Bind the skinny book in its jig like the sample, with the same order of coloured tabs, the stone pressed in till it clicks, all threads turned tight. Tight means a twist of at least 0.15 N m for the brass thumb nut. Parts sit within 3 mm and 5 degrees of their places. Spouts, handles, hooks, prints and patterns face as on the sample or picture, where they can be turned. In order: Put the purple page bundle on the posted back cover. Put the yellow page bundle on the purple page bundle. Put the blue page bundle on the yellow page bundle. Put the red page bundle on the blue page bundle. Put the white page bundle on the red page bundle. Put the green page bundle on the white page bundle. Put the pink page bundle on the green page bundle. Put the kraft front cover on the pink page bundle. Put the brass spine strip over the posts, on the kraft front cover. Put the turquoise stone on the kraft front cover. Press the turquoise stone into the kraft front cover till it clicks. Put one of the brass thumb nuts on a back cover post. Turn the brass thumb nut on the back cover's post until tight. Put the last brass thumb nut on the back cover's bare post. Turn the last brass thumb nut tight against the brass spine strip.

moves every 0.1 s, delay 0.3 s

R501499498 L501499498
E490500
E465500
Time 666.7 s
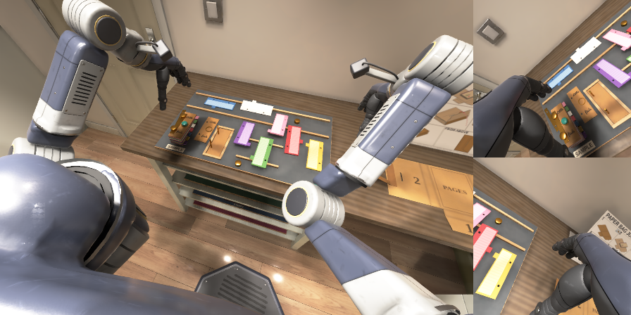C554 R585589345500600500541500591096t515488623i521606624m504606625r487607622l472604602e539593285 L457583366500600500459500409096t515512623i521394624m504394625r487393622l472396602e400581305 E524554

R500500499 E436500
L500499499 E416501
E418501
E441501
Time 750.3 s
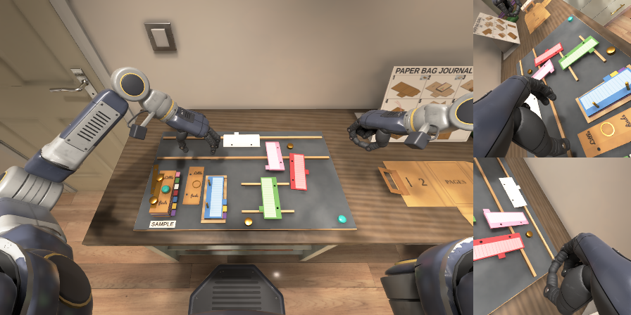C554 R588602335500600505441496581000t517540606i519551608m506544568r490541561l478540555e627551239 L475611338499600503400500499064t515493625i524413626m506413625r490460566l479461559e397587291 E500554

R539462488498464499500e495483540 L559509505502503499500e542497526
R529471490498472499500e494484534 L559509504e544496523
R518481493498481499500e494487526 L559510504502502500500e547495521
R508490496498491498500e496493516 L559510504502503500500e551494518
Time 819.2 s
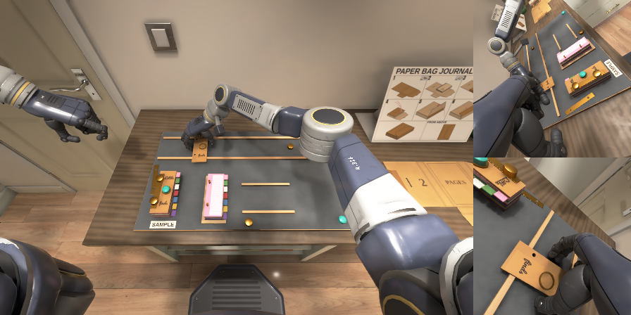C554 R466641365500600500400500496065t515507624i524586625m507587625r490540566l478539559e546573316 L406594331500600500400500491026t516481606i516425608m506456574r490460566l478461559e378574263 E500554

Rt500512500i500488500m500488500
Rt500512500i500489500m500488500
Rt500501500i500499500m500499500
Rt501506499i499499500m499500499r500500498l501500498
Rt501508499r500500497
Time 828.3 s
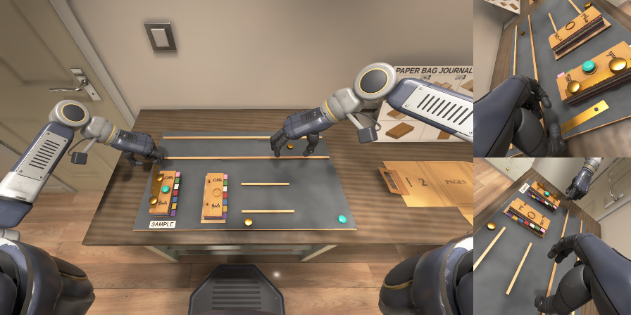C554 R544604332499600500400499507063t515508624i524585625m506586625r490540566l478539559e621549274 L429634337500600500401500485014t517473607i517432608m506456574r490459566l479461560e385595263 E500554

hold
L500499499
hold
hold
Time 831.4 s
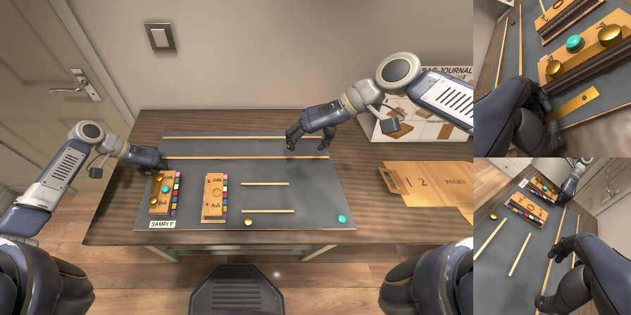C554 R549603334500600500400500508063t515508624i524585625m506586625r490540566l478539559e621549273 L429646337500600500401500485005t517468607i518440608m506457574r490459566l479461560e388600262 E500554

Lm500500497r500500497l501499498
Lm500500497l501499498
L499500500500499500500m500500497r500500497l500500498
L499499501500498500500
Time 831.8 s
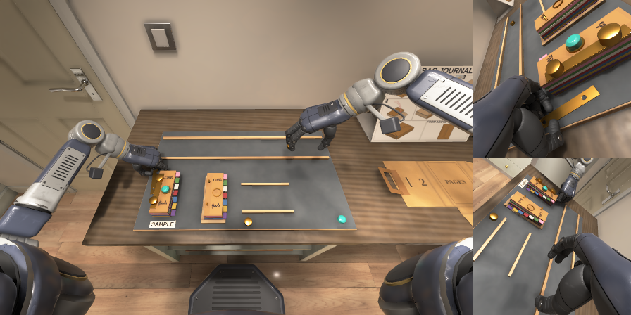C554 R549603334500600500400500508063t515508624i524585625m506586625r490540566l478539559e621549273 L429646337500600500401500485005t518468606i518440607m506456570r490460562l479460556e388600262 E500554

L499499504500496500500m500500497r499500497l500500498e498497502
Re499497501 L499499507500494500500
L499499507500493500500m500500497r500499498l500499498
L499499506500493500500
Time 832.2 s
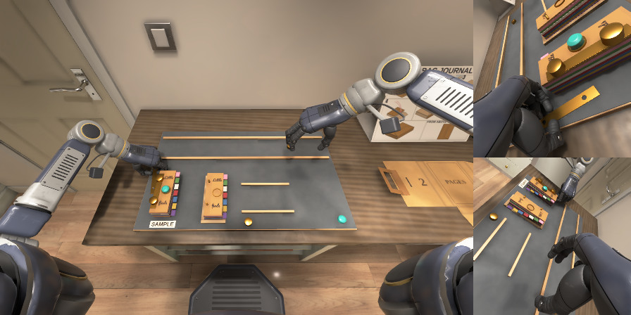C554 R549603334500600500400500508063t515508624i524585625m506586625r490540566l478539559e621549273 L429646338500600500401500483005t518468606i518440607m506456567r491460559l479460554e388600262 E500554

hold
Lm500499499r499499499l500499499
L500500499
hold
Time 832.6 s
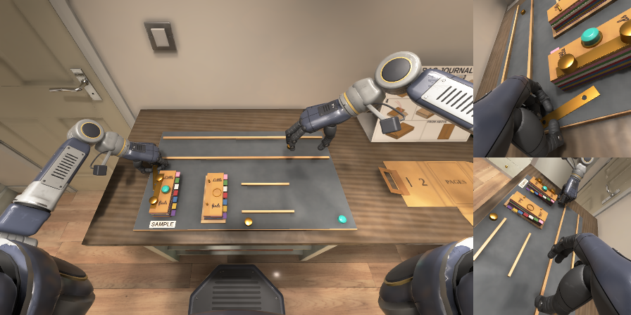C554 R549602334500600500400500509063t515508624i524585625m506586625r490540566l478539559e621548273 L428646341500600500404500474005t518468607i518440607m506456564r490459557l479459552e388599263 E500554

Lt500496498i501505498r500499499
Lt500498499i500502499r501500500
Lt500501500i500499500
Lt500503500i500498500r500501501
Lt500504502i500496500
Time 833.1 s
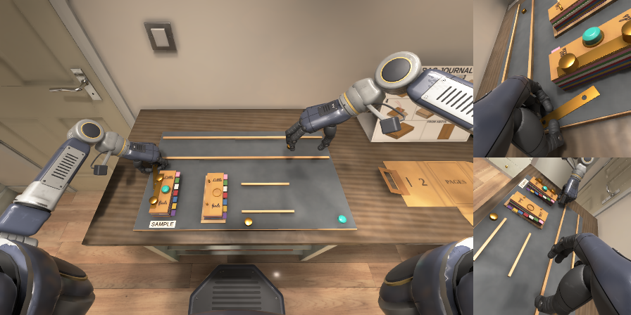C554 R549602334500600500400500508063t515508624i524585625m506586625r490540566l478539559e621548273 L428646341500600500404500473005t518468607i518440608m506455563r490458556l478458551e388599263 E500554

Lt500505501i499493500m500501504r499501502l501502502
L500499499t500505501m500500506r500501506l500501503
Lt499505500m500500506l500502506
Lt499503499m500500506l500501504
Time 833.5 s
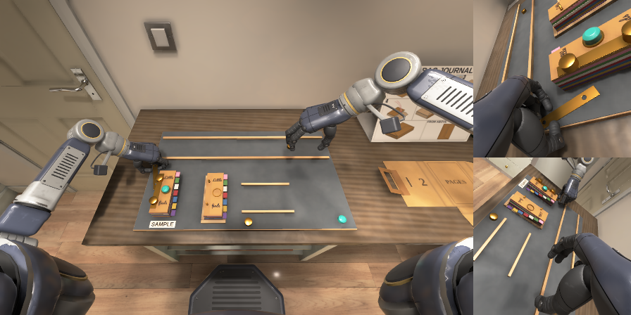C554 R549602334500600500400500508063t515508624i524585625m506586625r490540566l478539559e621548273 L428646341500600500404500474009t518470607i518437607m506455563r490459557l478458551e388599263 E500554

L500499499m500501505r500500502
L501498498t500499499r500500502l500500502
L502497494m500500502r500500502
L503497490t500499500r500500502
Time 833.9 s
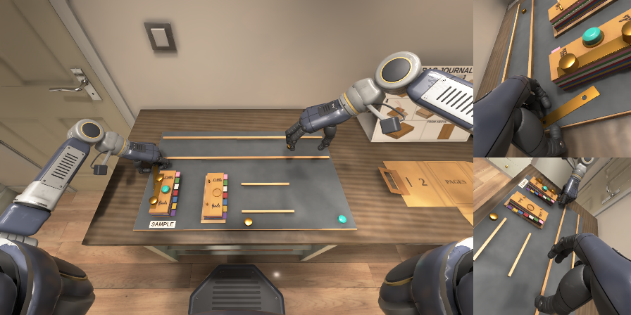C554 R549602334500600500400500508063t515508624i524585625m506586625r490540566l478539559e621548273 L428646341500600500404500474016t517475607i517432607m506456571r490460563l478461557e388599263 E500554

L503498488r500500502l501500501
L503499489l501500501
L502499493
hold
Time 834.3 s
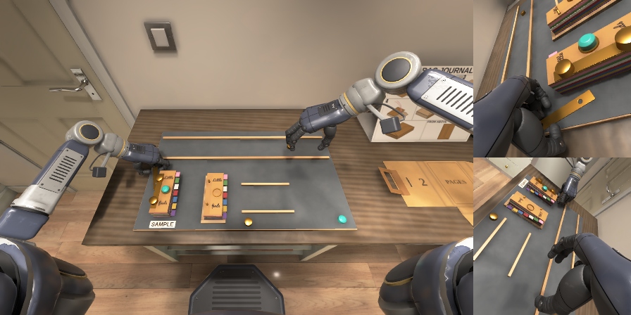C554 R549602333500600500400500508063t515508624i524585625m506586625r490540566l478539559e621548273 L429645338500600500404500474015t517474606i517432607m506456574r490460565l478461558e388600261 E500554

hold
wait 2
L500502499
L499505498
hold
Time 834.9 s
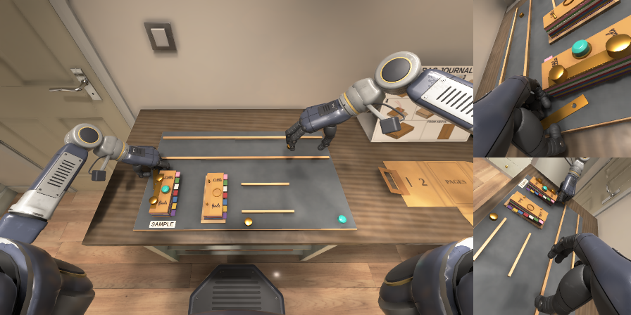C554 R549602334500600500400500508063t515508624i524585625m506586625r490540566l478539559e621548273 L430645336500600500404500474015t517474606i517432607m506456574r490460566l479461559e388601258 E500554

hold
hold
Lt500495500i500504501
hold
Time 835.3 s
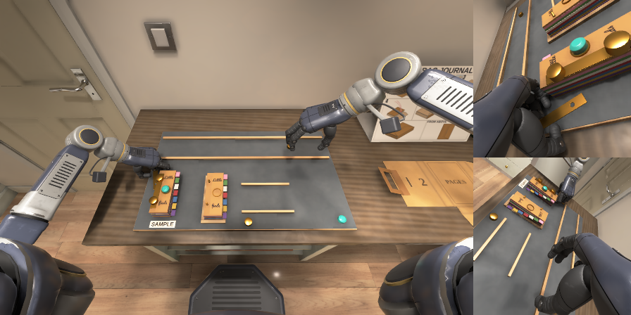C554 R549602334500600500400500508063t515508624i524585625m506586625r490540566l478539559e621548273 L429646336500600500404500474015t517474606i517432607m506456574r490460566l479461559e388601258 E500554

hold
Li501505500
Li501505500
Lt500499500i500505500
Lt500498500i500505500
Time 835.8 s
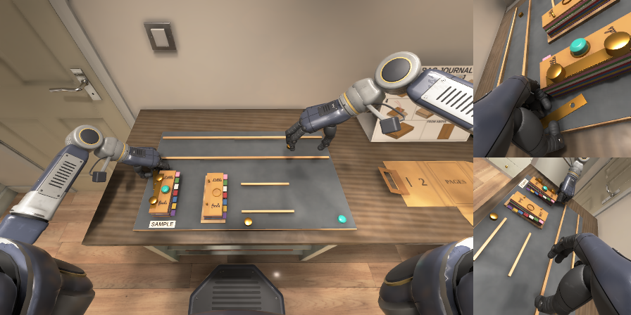C554 R549602334500600500400500508063t515508624i524585625m506586625r490540566l478539559e621548273 L429646336500600500404500474009t517469606i517435608m506456574r490460566l479461559e388601258 E500554

Lt500497500i500505500
Li500502500
Lt501498498i501503498r500500499
Lt501494496i501506496m500500497r500500497l500500498
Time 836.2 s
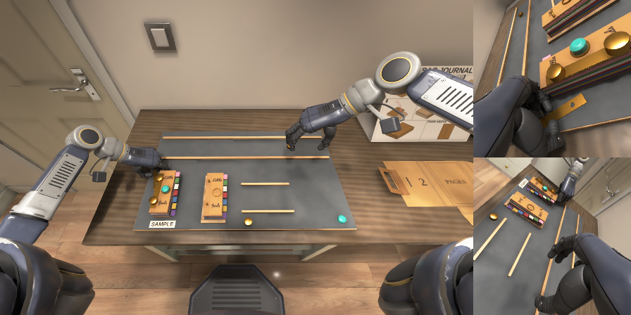C554 R549602334500600500400500508063t515508624i524585625m506586625r490540566l478539559e621549273 L429646336500600500404500474005t517468607i518440608m506456574r490460566l479461559e388601258 E500554

Lt502492495i502509495
Lt501492496m500500497r500500497l501500497
Lt501491496i502510496m500500497r500500497
L500498499m500500497r500500497l501499498
L500493498m500500497r500500497l500500498
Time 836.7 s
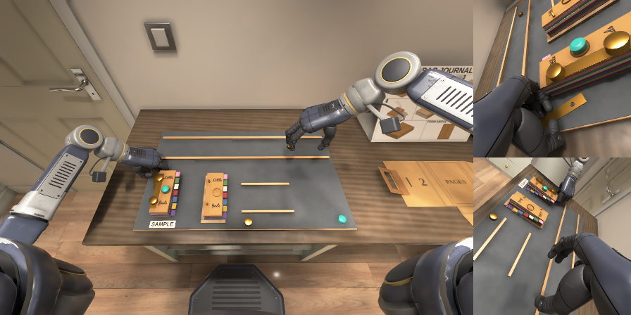C554 R549602334500600500400500508063t515508624i524585625m506586625r490540566l478539559e621548273 L429646336500600500404500474005t518468606i518440607m506456571r490460564l479461557e388601258 E500554

L500485499501501500500
L500477499m500500497r500500497l500500498e494489504
L501470499e492485506
L500466499
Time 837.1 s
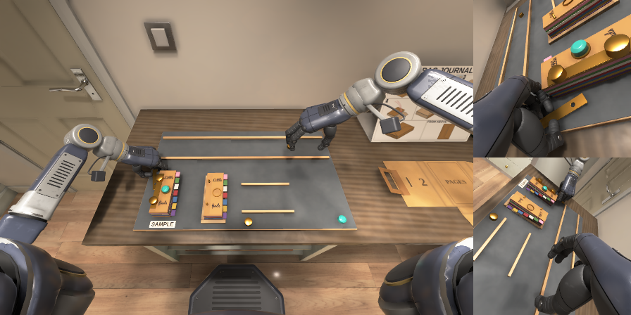C554 R549602334500600500400500509063t515508624i524585625m506586625r490540566l478539559e621548273 L429645336500600500404500474004t518468607i519440608m506456568r490460560l479460554e388601258 E500554

L507466496500501500500m500499497r499499499l500499498
L517469492500502500500
L530478486499504500500
L542490481499506500500r500499499l500499499e502500507
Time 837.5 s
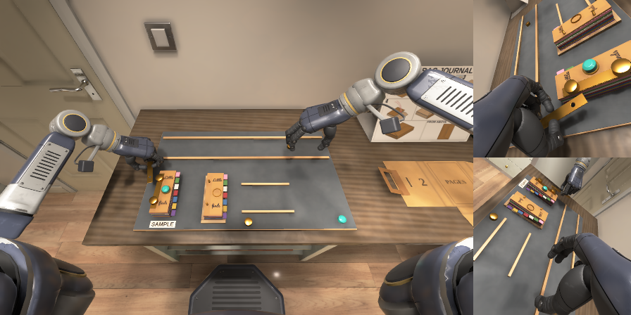C554 R549603334500600500400500508063t515508624i524585625m506586625r490540566l478539559e621549273 L430630336500600501403500475005t518468607i519440608m506456565r490460558l479460552e384595260 E500554

L549498478500508500500e504503508
L550500477500508500500e506505511
L550500476500507499500r500498499e508505514
L550500477500507499500
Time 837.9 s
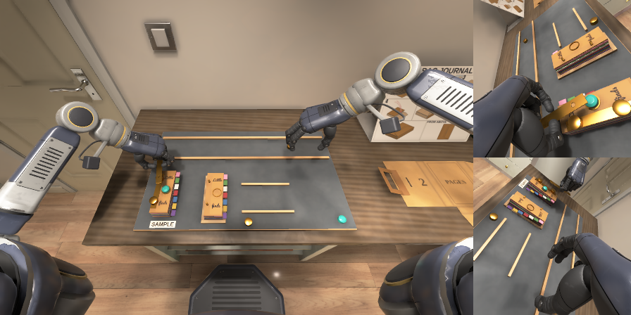C554 R549603334500600500400500508063t515508624i524585625m506586625r490540566l478539559e621549273 L447624328499600500401499483005t518468607i519440608m506455563r490459557l478458551e385594263 E500554

L548501478500507500500
L546504479500507500500
L536509483500505499500
L520515489500503499500e507507504
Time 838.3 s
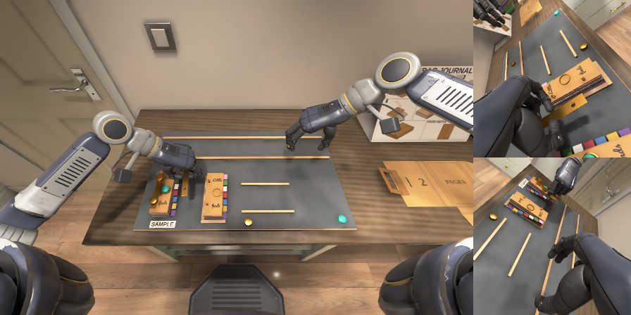C554 R549603334500600500400500508063t515508624i524585625m506586625r490540566l478539559e621549273 L466625320500600500400500493005t518468607i519440608m506455563r490457556l478458551e387596268 E500554

L507514495
L501507498
hold
hold
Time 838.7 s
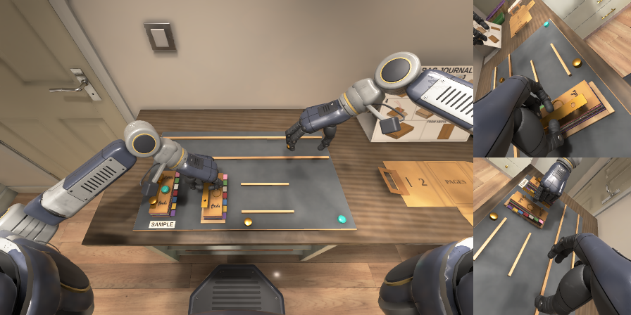C554 R549603334500600500400500508063t515508624i524585625m506586625r490540566l478539559e621549273 L479630314500600500400500499005t518468607i519440608m506455563r490457556l478458551e392599274 E500554

hold
L500504500501500501500
L500508500501500502500
L500507500
L500504500
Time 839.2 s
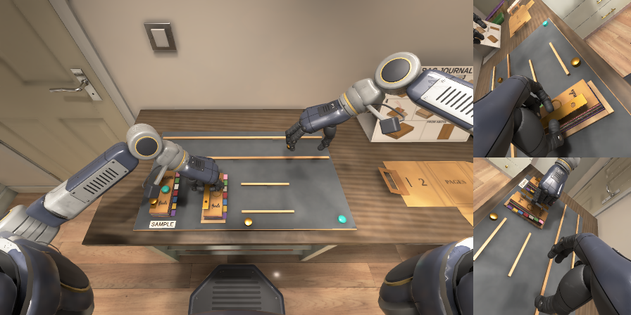C554 R549603334500600500400500508063t515508624i524585625m506586625r490540566l478539559e621549273 L479631314500600500400500499005t518468607i519440608m506455563r490457556l478458551e392599273 E500554

L500502499
L499502499
hold
L500500499
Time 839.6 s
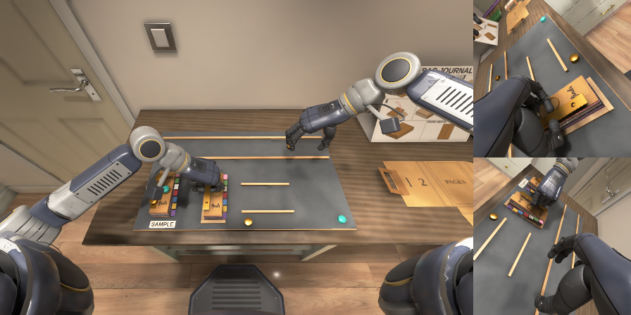C554 R549603334500600500400500509063t515508624i524585625m506586625r490540566l478539559e621549273 L479633314498600501400498499005t518468607i519440608m506455563r490457556l478458551e393600274 E500554

hold
hold
L500501498
L500502498500500501500
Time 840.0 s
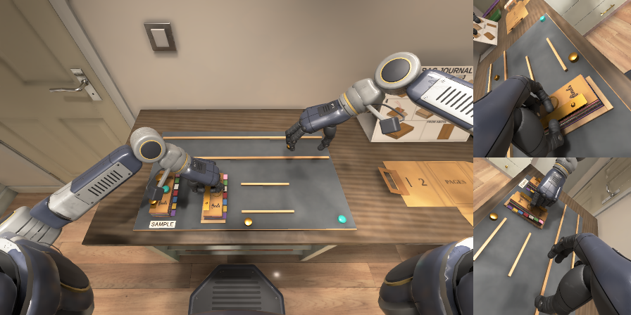C554 R549603334500600500400500508063t515508624i524585625m506586625r490540566l478539559e621549273 L479634314498600501400498499005t518468607i519440608m506455563r490457556l478458551e393600273 E500554

L500502499
L499502499
L500503499
L500502499
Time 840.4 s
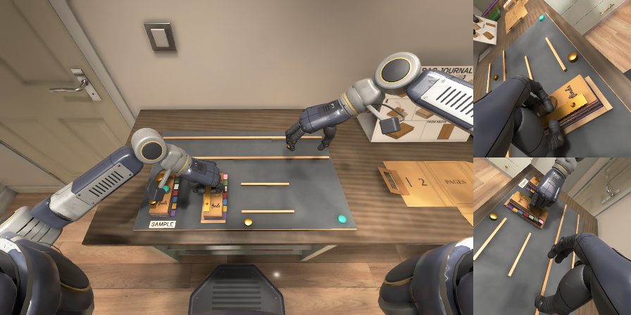C554 R549603334500600500400500509063t515508624i524585625m506586625r490540566l478539559e621549273 L479635314497600500400497499005t518468607i519440608m506455563r490457556l478458551e393600273 E500554

hold
hold
R504503494500502500500t500509500i500491500m500492500 Lt500495497i500504498
R510507487500504500500t500513500i500488500m500488500 Lt500500499i500500501
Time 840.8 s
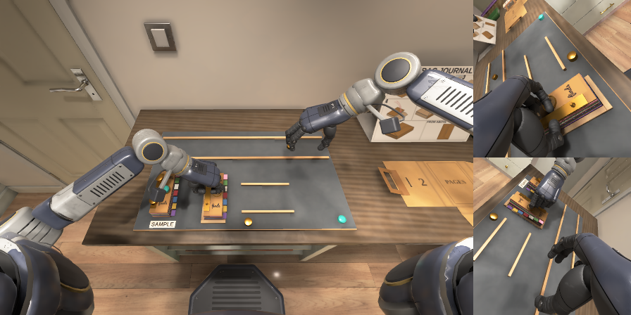C554 R549603334500600500400500508063t515508624i524585625m506586625r490540566l478539559e621549273 L479636314497600501400497499005t518468607i519441608m506455563r490457556l478458551e393601273 E500554

R517511477500507500500t500512500i500488500m500488500 L500500499t500502500i500498500
R523515469500510500500t500502500i500499500m500499500e513504457 L500498499t500503500i500497500
R529520464500512500500t501506499i499497499m500498499r500501498l501500498e512504446 L500490498t500504500i500495500
R531522461500512500500t500499500i499500500m500499500r499500500l501500500e509506439 L498481499t500504500i499494500m500501503r500501502l500501501
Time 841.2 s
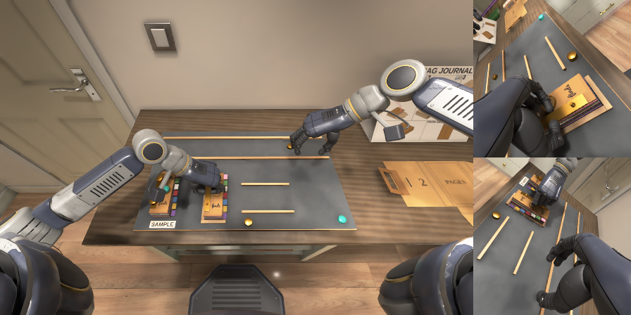C554 R552605330500600500401500513044t515517624i524576625m506577625r490540566l478539559e623549269 L479635314498600500400498499005t518468607i519441608m506455563r490457556l478458551e394601273 E500554

R531522459500513500500t500502500i500497500m500496500e503508436 L492470502500499500500m500501506r500503503l501502505
R531522460500513500500r500500501e497508436 L484462505t500501499r500502506l500501504
R530523462500512500500t500503500i500499500m500499500e492509438 L469466510500499499500i499499500m500500506r500501504l501502504
R527525464500511500500t500508499i500497500m500497499r500501498l500500498e487506448 L454473516500498499500m500500506l500501504
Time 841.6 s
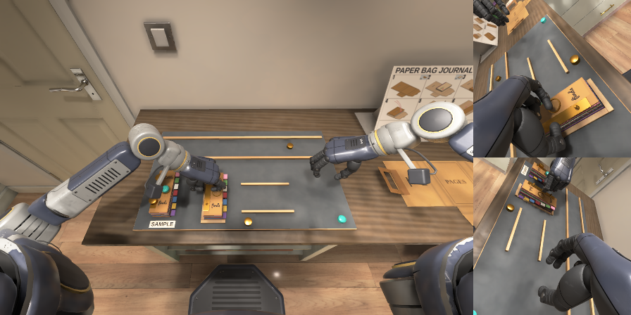C554 R565614314500600500405500530038t515521624i523573625m506574625r490540565l479539559e627551246 L478630314497600500400497499013t518473607i519435607m506456564r490458557l478459551e393599275 E500554

R520529473500508500500t500501500i500499500m500499500r500500501l500500501e490492469 L447478518r500500502l501501504
R513532483500506499500r500500501l500500501e496482491 L446480518499498499500r500500502
R507527492m500501501e500491503 L446480520499497499500t499499500r500500502
R503520497i500501500e502502505 L446481520500497500500r500500502l500500501
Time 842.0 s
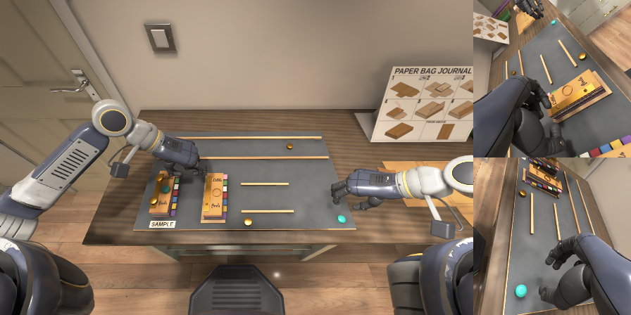C554 R577625299499600501412499547030t515525624i523570625m506570625r490541565l479539558e624555220 L463616320498600501400498496014t518473606i517433607m506457573r490459562l478461557e387592273 E500554

R500510499e501506504 L450481518r500500502
Rt500499500 L455482515500499500500r500500502
L466487511500498500500
L477491507
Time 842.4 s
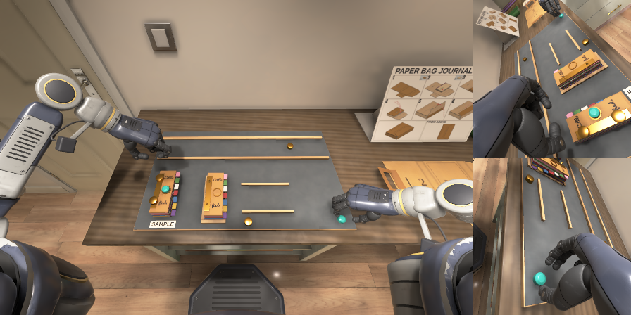C554 R580636296500600501413500550033t515523624i524571625m506571626r490540566l479539560e623553218 L440608329500600500400500493013t517473606i517433607m506456574r490460564l479461559e382586268 E500554

L489496503
hold
hold
hold
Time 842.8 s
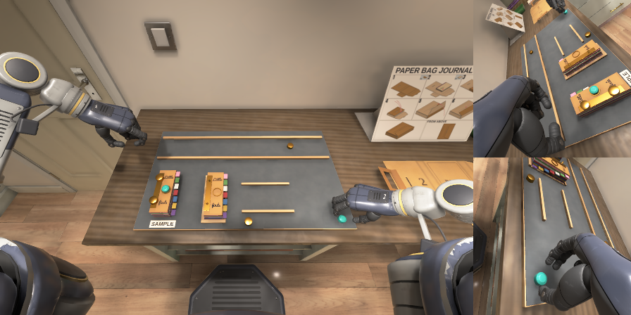C554 R580635296500600501413500550034t515522624i523571625m506571626r490540566l479539560e623552218 L427602334500600500400500491013t517472606i517433607m506456574r490460566l479461560e381581268 E500554

hold
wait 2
L499500499
hold
hold
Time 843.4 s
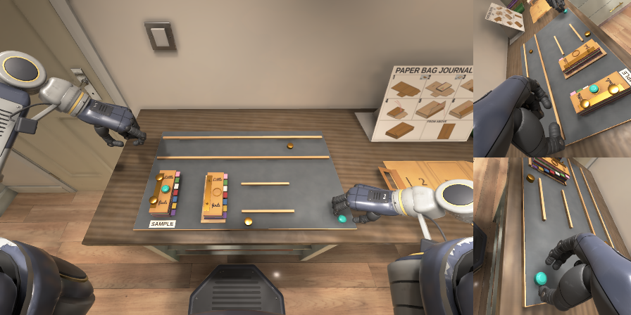C554 R580635296500600501413500550034t515522624i523571625m506571626r490540566l479539560e623552218 L427602334500600500400500491013t517472606i517433607m506456574r490460566l479461560e381581268 E500554

hold
R500506499
R500512499
R500514499 L501500499
R500512499
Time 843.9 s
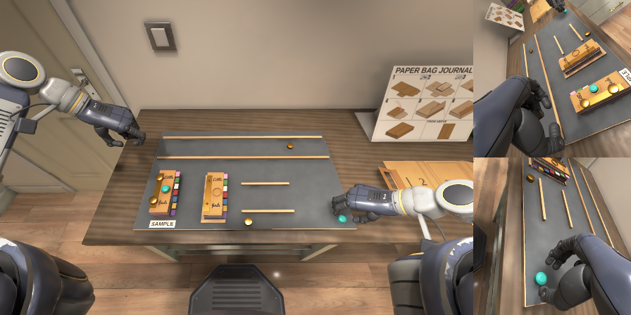C554 R580636296500600501413500550034t515522624i523571625m506571626r490540566l479539560e623552218 L427602334500600500400500491013t517472606i517433607m506456574r490460566l479461560e381581268 E500554

R499507499
hold
hold
hold
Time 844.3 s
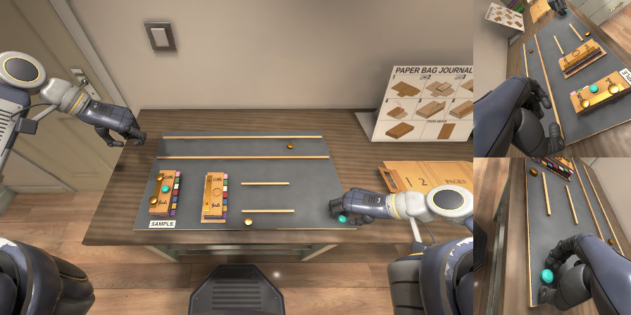C554 R580641296500600501413500550034t515522624i523571625m506571626r490540566l479539560e624556219 L427602334500600500400500491013t517472606i517433607m506456574r490460566l479461560e380581268 E500554

Rt500504500i500496500m500494499
hold
Rt500504500i500496500m500495500
Rt500504500i500496500m500496500
Ri500496500m500496500
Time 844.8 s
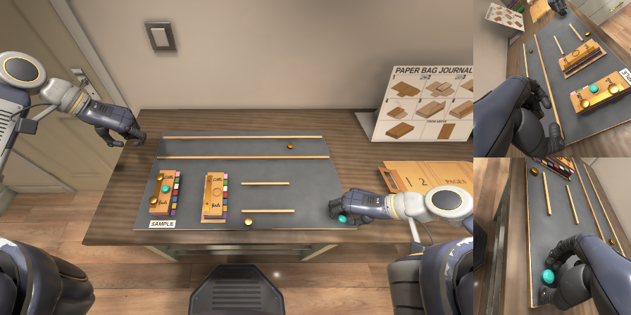C554 R580641296500600501413500550030t515524624i524569625m506568625r490540566l479539560e624557219 L427602334500600500400500491013t517472606i517433607m506456574r490460566l479461560e381581268 E500554

Rt500503500i500496500m500495500
Rt500504500i500496500m500495500
Ri500496500m500498500
Rt500499500i500496500m500501500
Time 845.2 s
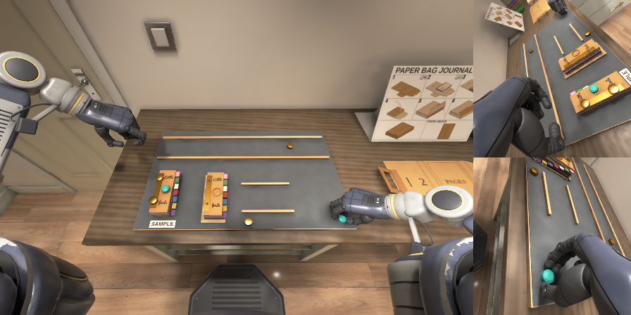C554 R580641296500600501413500550020t515528624i524564625m506563625r490540566l479539560e624557219 L427602334500600500400500491013t517472606i517433607m506456574r490460566l479461560e381581268 E500554

Ri500495500
Rt500506499i500499500m500496499r500500499l500500499
Rt501513497i499498499m500494498r500500497l500500497
Rt501511497l501500497
